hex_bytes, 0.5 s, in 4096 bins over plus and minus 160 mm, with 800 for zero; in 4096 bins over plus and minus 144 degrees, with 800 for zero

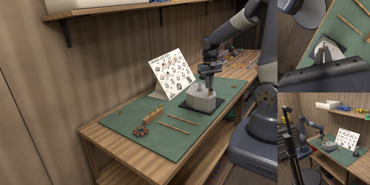R 328 399 896, 0 100 0, -99 0 -11, 9. Base. Camera 581, -5 40 92, 99 13 0

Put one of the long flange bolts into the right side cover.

7F780E8578018007F8FFF800800800
